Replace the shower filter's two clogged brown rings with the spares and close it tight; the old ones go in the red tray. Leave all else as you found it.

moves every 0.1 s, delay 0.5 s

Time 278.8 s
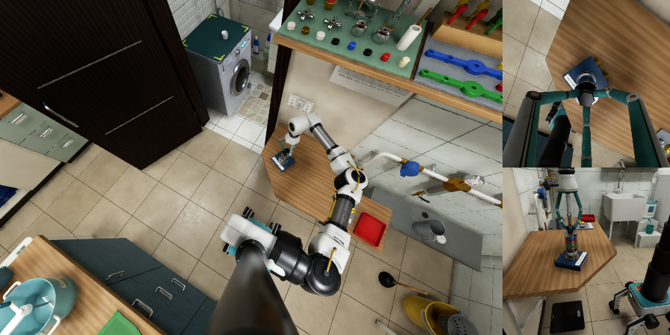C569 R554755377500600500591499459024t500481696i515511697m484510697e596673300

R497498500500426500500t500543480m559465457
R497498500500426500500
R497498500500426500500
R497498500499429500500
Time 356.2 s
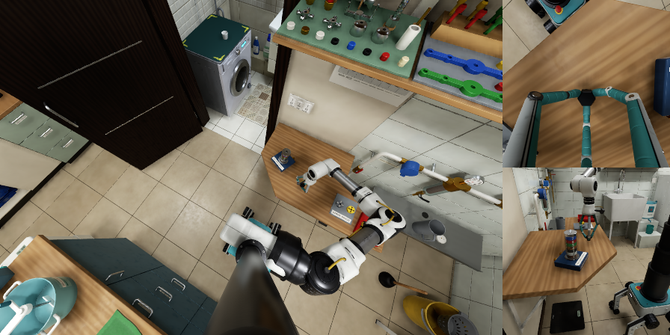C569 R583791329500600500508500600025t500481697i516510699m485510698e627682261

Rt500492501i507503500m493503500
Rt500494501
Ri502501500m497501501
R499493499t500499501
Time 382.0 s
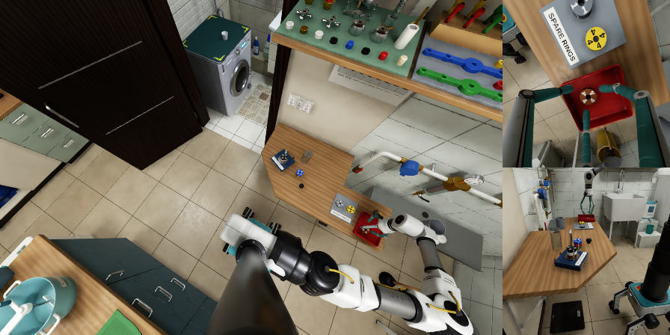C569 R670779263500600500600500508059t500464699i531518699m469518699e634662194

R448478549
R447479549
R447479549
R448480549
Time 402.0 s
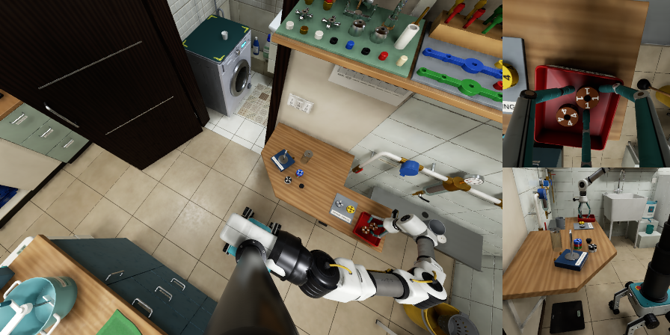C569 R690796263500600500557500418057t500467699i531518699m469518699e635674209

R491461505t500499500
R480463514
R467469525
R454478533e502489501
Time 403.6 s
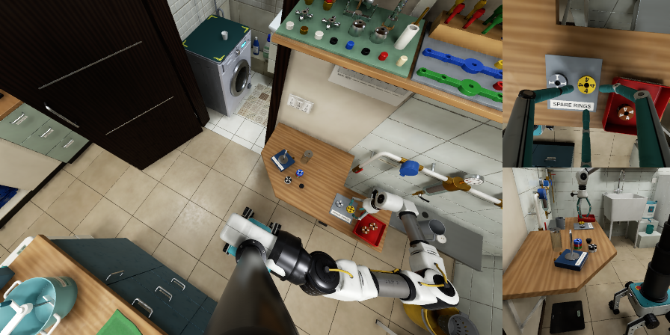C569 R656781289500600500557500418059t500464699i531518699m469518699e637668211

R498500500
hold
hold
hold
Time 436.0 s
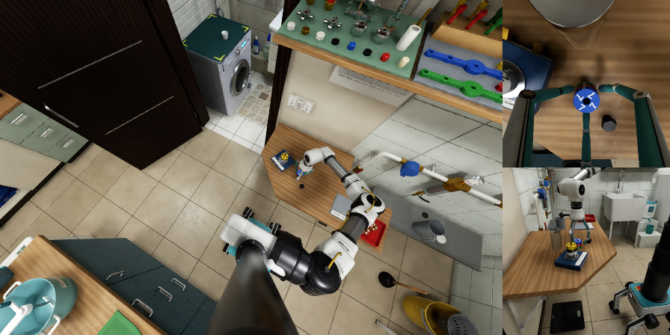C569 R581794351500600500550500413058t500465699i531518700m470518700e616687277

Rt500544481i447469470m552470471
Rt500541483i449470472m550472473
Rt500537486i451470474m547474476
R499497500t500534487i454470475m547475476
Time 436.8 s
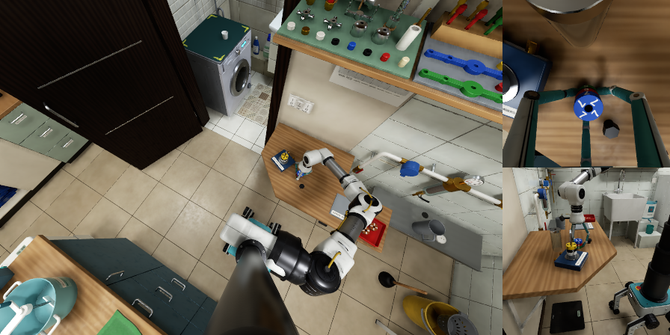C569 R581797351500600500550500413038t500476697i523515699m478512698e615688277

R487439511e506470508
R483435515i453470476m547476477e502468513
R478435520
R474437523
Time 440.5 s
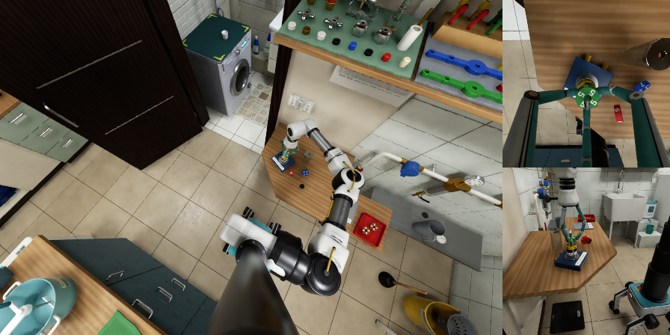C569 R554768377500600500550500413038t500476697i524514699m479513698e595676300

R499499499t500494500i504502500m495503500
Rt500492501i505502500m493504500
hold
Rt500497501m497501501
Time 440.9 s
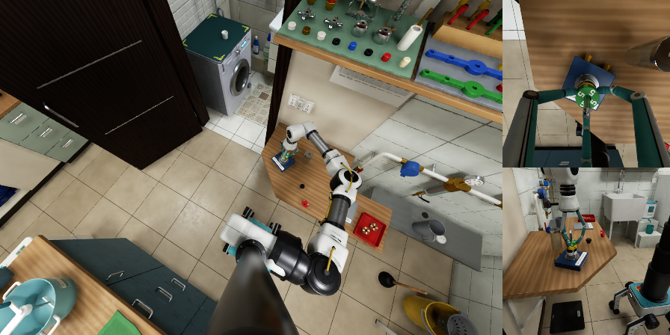C569 R554772377500600500550500413043t500474698i525516699m477514698e594678300

Rt500499501
hold
hold
hold
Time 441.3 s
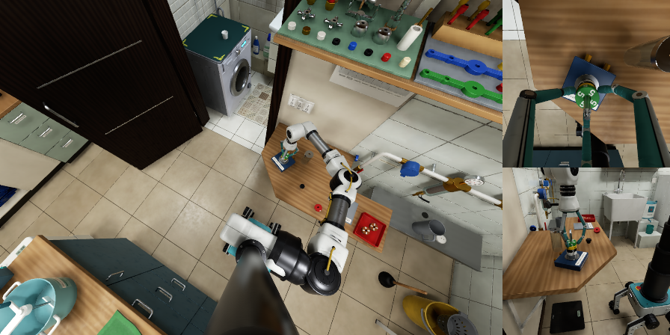C569 R554772377500600500550500413053t500468698i529517699m472517699e594678300

hold
hold
hold
hold
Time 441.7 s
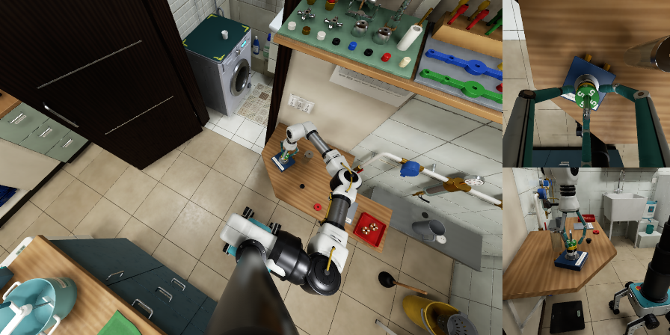C569 R554772377500600500550500413058t500465699i531518699m469518700e594678300

hold
hold
hold
hold
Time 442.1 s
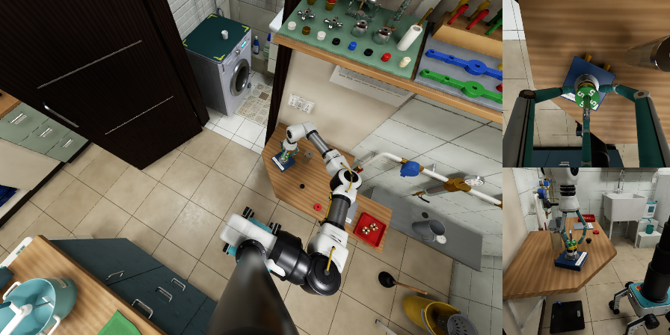C569 R554772377500600500550500413058t500465699i531518699m469518700e594678300

hold
R499488499
R499475499
R499456499500502500500
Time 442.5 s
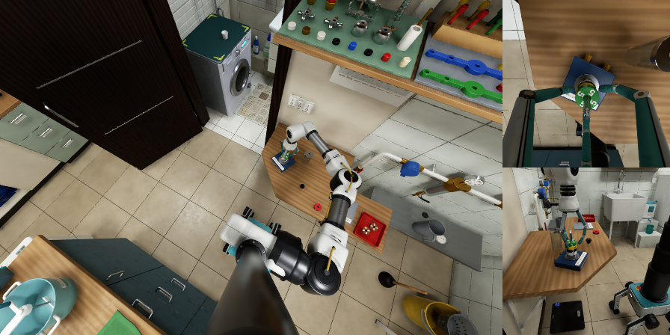C569 R554772377500600500550500413058t500465699i531518699m469518700e594678300

R500444498500504500500
R504439490500508500500
R511442480500511500500
R520455465500515500500
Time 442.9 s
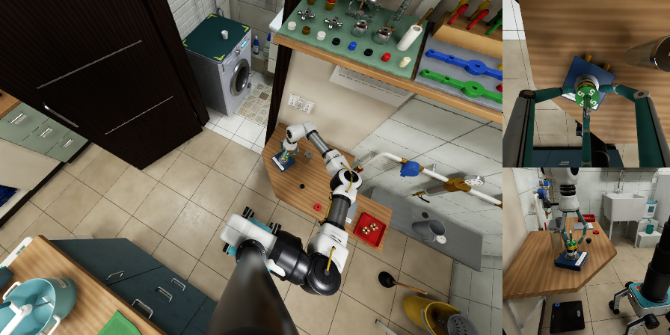C569 R554771377500600500550500413058t500465699i531518699m469518700e594678300

R528470453500517500500
R534487444499518500500
R536500440499518500500
R536510439499518500500
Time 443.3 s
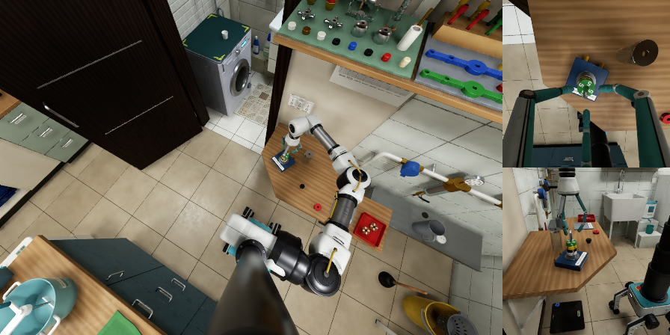C569 R555755376500600500546500411058t500465699i531518699m469518700e598670300

R536517440499518500500
R535522440499519500500
R535525441499519500500
R534527442499519500500
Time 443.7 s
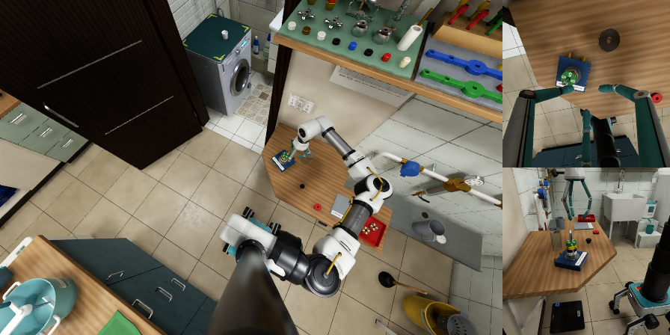C569 R564746362500600501529501404058t500465699i531518699m469518700e611664290

R533529443499518500500e525507443
R533531444499518500500
R533533445500518500500
R532534445500518500500
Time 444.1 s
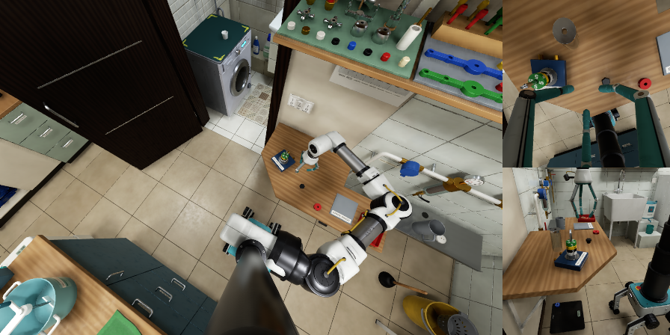C569 R575751344500600501509501400058t500465699i531518699m469518700e624666273

R532536445500519500500
R531537447500519500500
R531539448500519500500
R530541450499518500500
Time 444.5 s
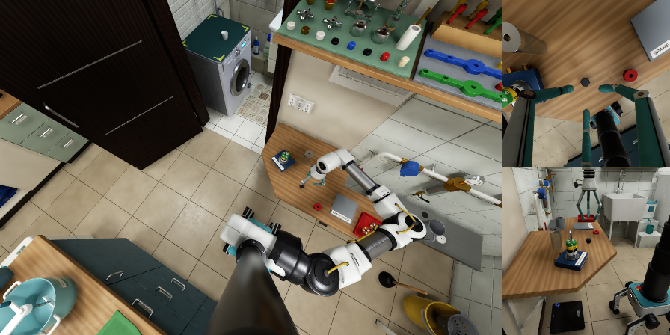C569 R586761326500600500489500401058t500465699i531518699m469518700e633669256

R527541453499517500500
R522538463500514500500
R515531474500511500500
R508520485500507499500e500501489
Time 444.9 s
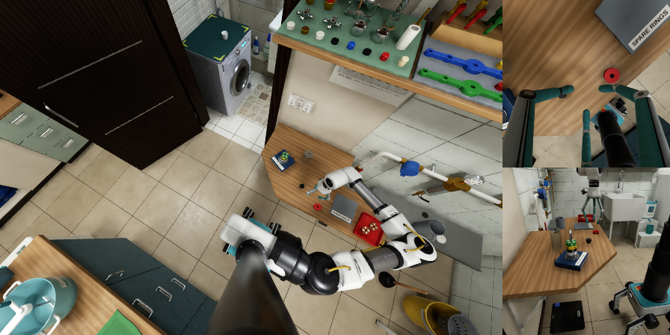C569 R596772310500600501469501405058t500465699i531518699m469518700e637672237

R503510493
hold
hold
hold
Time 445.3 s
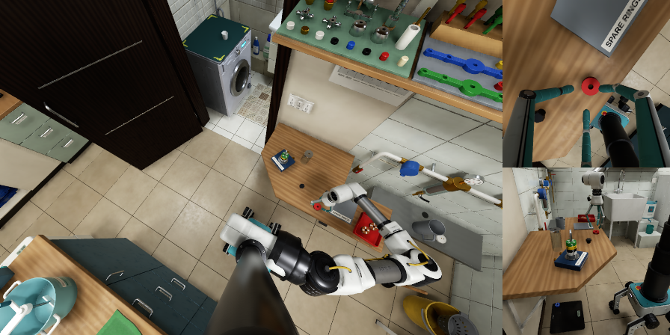C569 R604785296499600500452500412058t500465699i531518699m469518700e637674224

R499501502496500503500
R499504504492500505500
R499506506488500507500
R499508506488500507500
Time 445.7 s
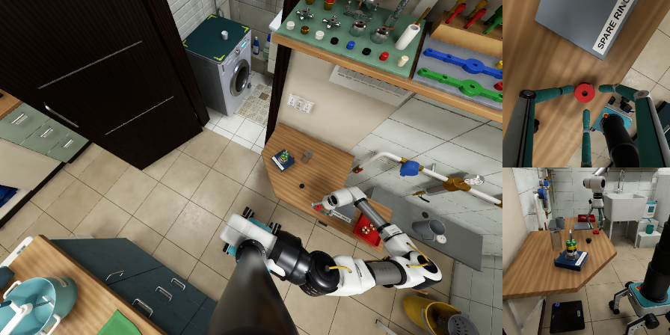C569 R606789293500600500448500414058t500465699i531518699m469518700e637674221

R499511504491500506500
R499515502t500503500i498499500m502498500
R499514500t500505500i493496500m504497500
R499510499t500505500i492495500m504497500
Rt500505500i496498500m504498500
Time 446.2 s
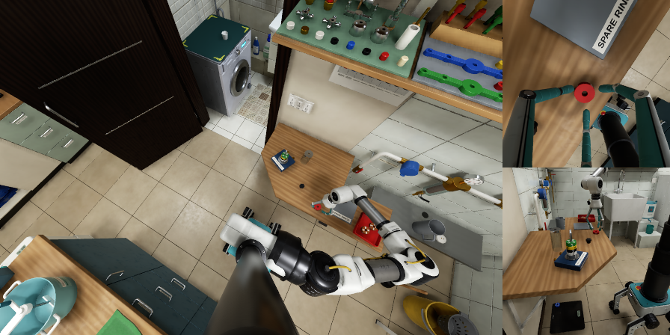C569 R606791294496600493449492415058t500465699i531518699m469518700e637676226

Rt500505500i497499500m505498500
R498500500t500510498i488493497m513493497
Rt500530489i463478484m537478484
Rt500546479i444467467m556467467
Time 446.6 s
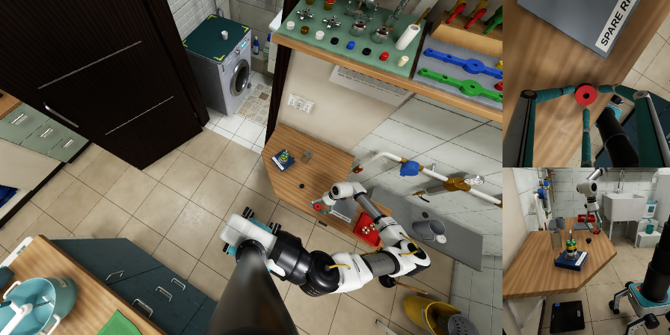C569 R606795294491598486449483416053t500467700i529517699m471517700e636679231

Rt500541483i449469471m551469472
R498495499502500498500t500535486i455471476m545471476
R498487498506500496500t500533488i457471477m543471478
R497480497510500493500t500532488i458471478m542472478
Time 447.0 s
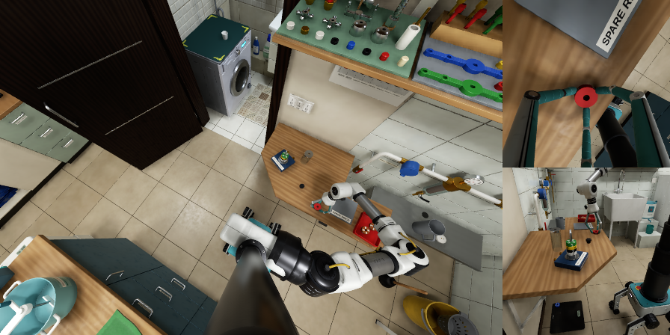C569 R606796294491599486449483416043t500472699i523514699m475515700e636680231

R497476497512500492500i457471477m543472478
R496479497511500493500
R497485498t500536487i454470475m546470476
Rt500538485i452469473m548469474
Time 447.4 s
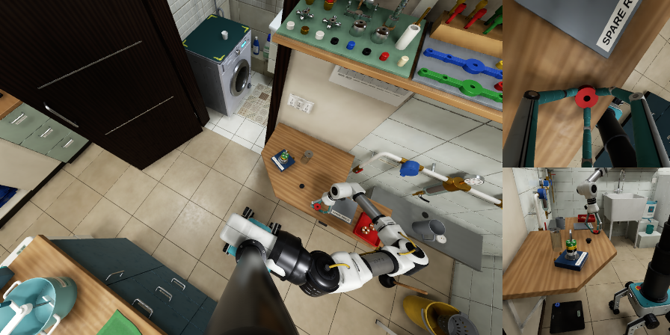C569 R606796294491599486449483416039t500476697i521515699m477515699e635680231

R499496500
hold
hold
R499496508500494500500
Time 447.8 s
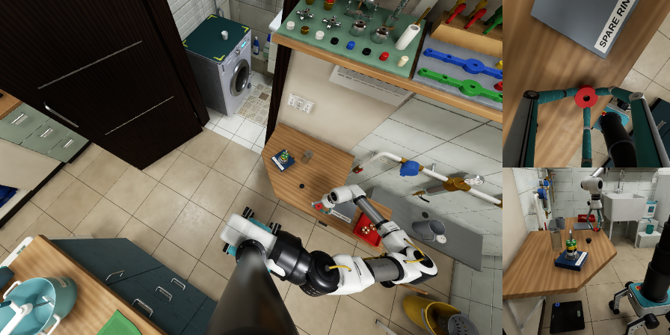C569 R606790294498600497449497414039t500475698i521514698m477515699e637676224

R498492516500487500500
R498489525500480500500
R497487528500477500500t500537486i453468473m547469474
R498487529500476499500e499497524
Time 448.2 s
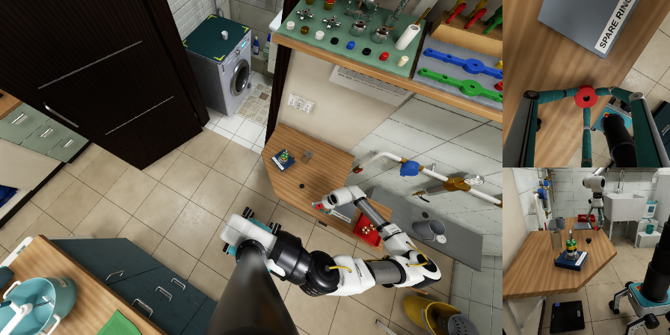C569 R606789294500600500448500414039t500475697i521514698m477515699e637675222

R497487529500476499500e499496525
R498487530500476499500
R497488531500475500500
R498488531500475500500
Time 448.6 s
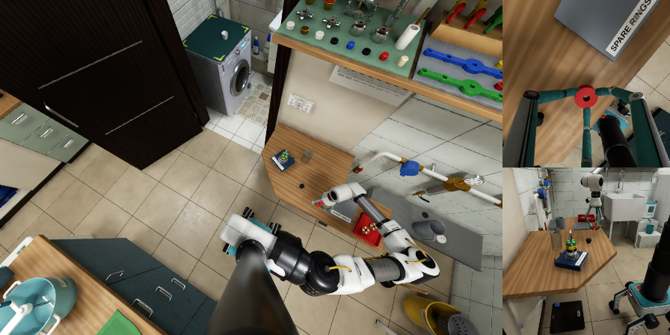C569 R605787299500600500461500408039t500475698i521514698m477515699e637675225

R498488530500476500500
R498488531500476500500
R497488530500476500500
R497489531500475500500
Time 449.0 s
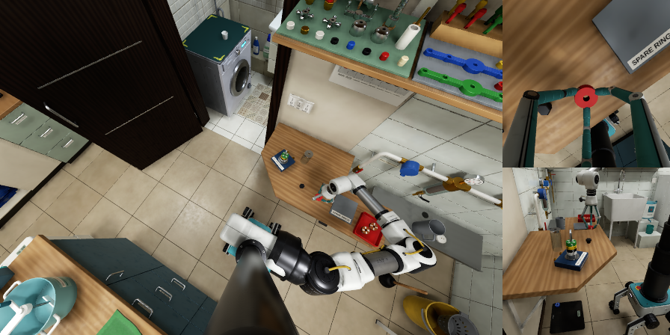C569 R605783309501600500486500401039t500475698i521514698m477514699e637674233

R498490531500475500500
R498491531501476500500
R498492532501476500500
R497494532501476500500i454467473m547469474
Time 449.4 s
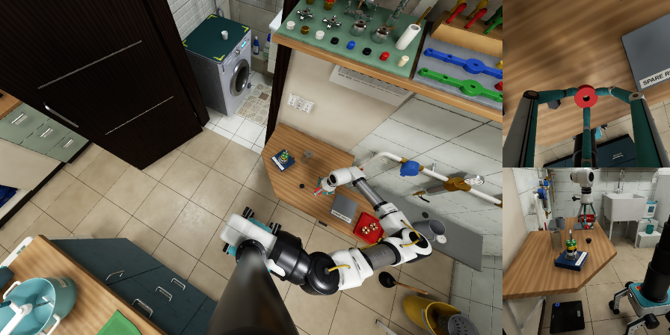C569 R605780318500600499513499401039t500475698i521514698m477514699e636673241

R498496531500476499500
R498502528500477499500
R498507523500479499500i452467472m547468474
R498508514500485500500t500539485i451467471m548468473
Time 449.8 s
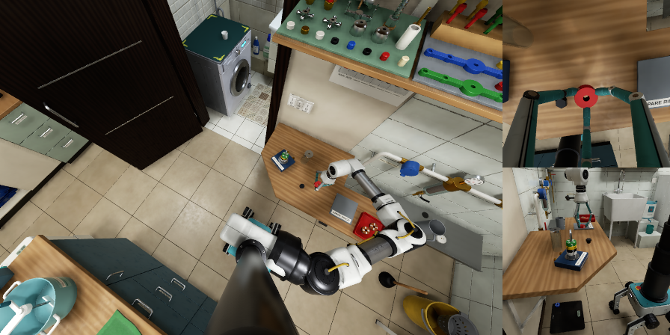C569 R605777328500600500539500408039t500475698i521514698m477514699e634673249

hold
hold
R499499500501499500500
hold
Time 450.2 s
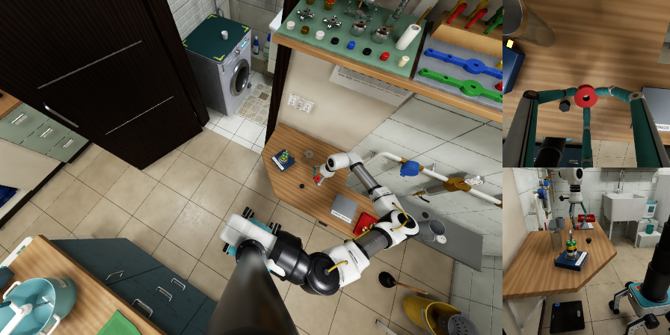C569 R605776338500600500561499421039t500474698i521513698m478514698e631673257

hold
R499502498506500505500
R500506497511500511500
R502509495516500516500
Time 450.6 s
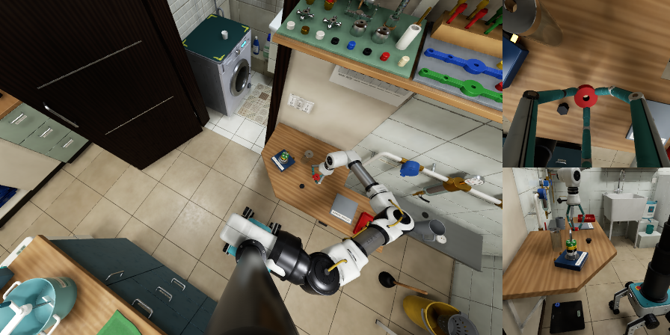C569 R605778340500600499569499427039t500474698i521513698m478514698e629675261

R504509495518500518500
R503510495520500518500
R503510496520500518500
R503511496520500518500i452466470m548467472
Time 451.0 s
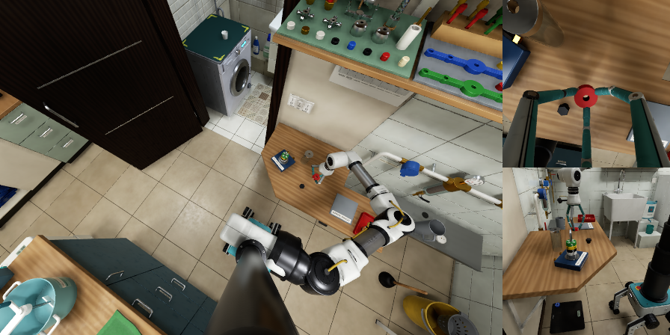C569 R605779340498600502569503428039t500474698i521513698m478514698e630675259

R503510496520500518500
R503511497520500518500
R503512497520501518500t500542483i450465469m551467470
R503513497520501518500t500544482i449464467m553466468
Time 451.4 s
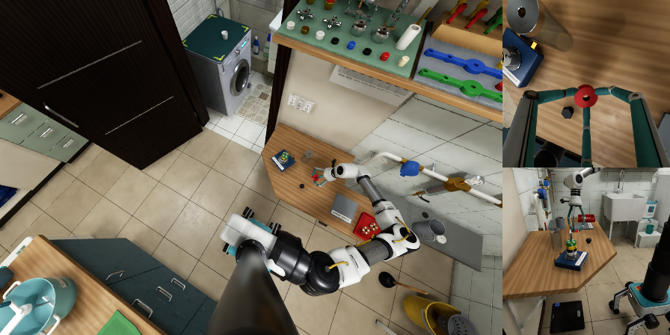C569 R604782340479596521566530431039t500474698i521513698m478514698e633680245

R503514496520501518500
R503514496520500518500
R502514497520500518500
R502513497520501517500
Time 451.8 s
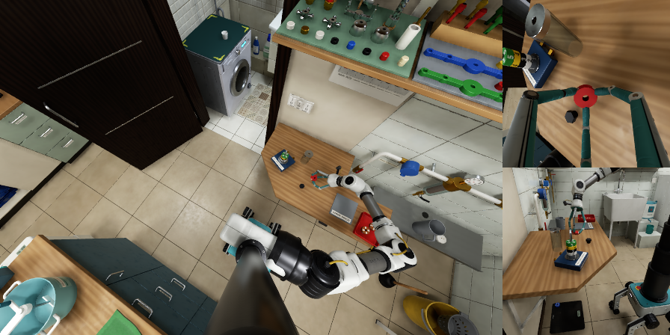C569 R603785341461583539558556440038t500474698i520513698m477513698e632688231

R501512497519501517500
R500509498514501512500
hold
hold
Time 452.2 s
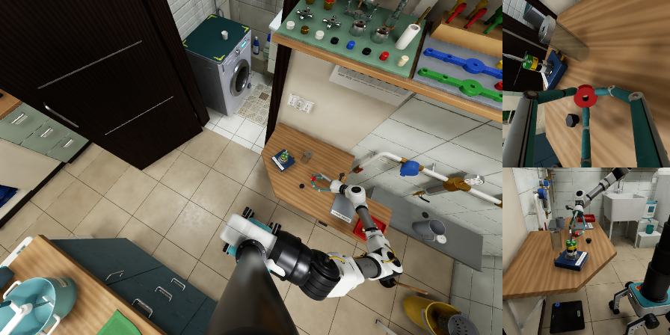C569 R604788341446564555544577454038t500474698i520513698m477513698e627701223

hold
hold
hold
hold
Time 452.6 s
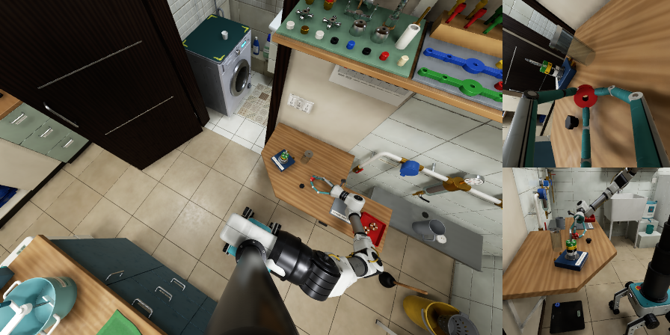C569 R604791341437543565529590469038t500474698i520513698m477513698e618714222

Rt500543483i450463468m552467469
R498498500
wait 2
R498500500
R499502500
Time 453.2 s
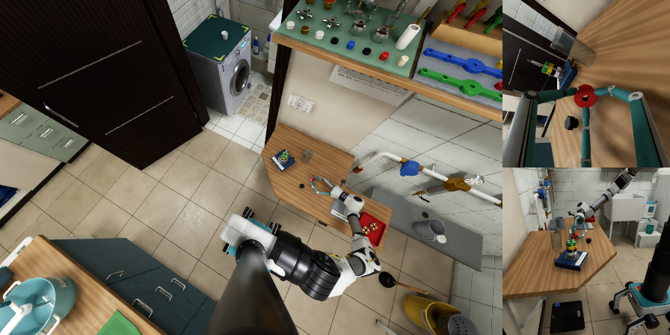C569 R604791341437541566528591470038t500474698i520513698m477513698e617716222

R498505500
R499506500
R498507499
R499507499501500500500
R498505499
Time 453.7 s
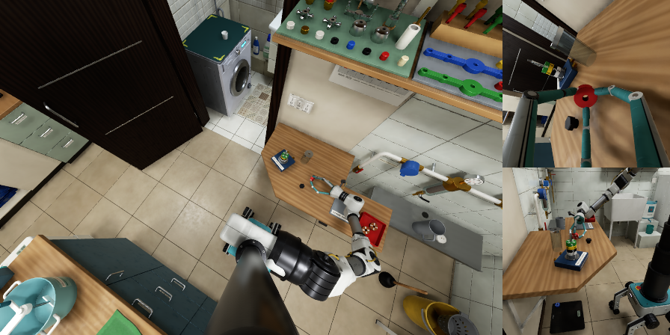C569 R604791342437541566528591470038t500473698i521512698m477513698e617716222

Ri449463467
R499498500t500549479i446462463m555466466
Rt500552478i444462462m556465465
Rt500552478
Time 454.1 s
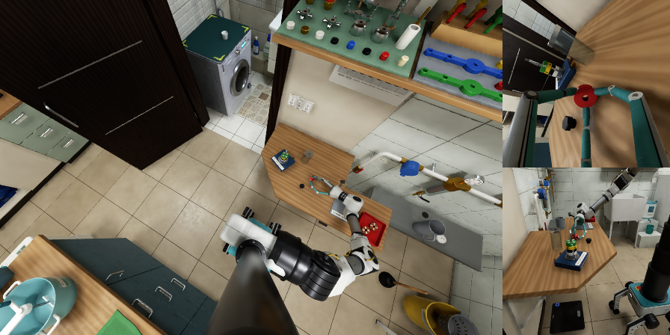C569 R604793342437541566528591470038t500473698i521512698m477513698e616717224

hold
R498498499
hold
Rt500548480i446463464m553466467
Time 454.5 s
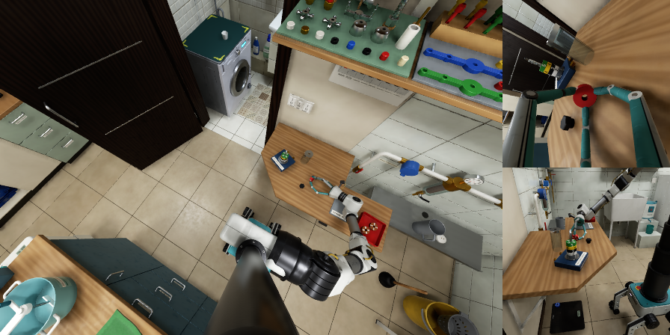C569 R604794342437540566528592471038t500472698i521510698m478511698e615718225

R499500499499500500500t500541485i454467472m545470475
R499501499t500529491i466476483m532478485
R500501498t500510498i488491496m512492497
R502501496t500499500i500500501m501500500
R504500494t500501500i500501500m501501500
R506500492i499500500
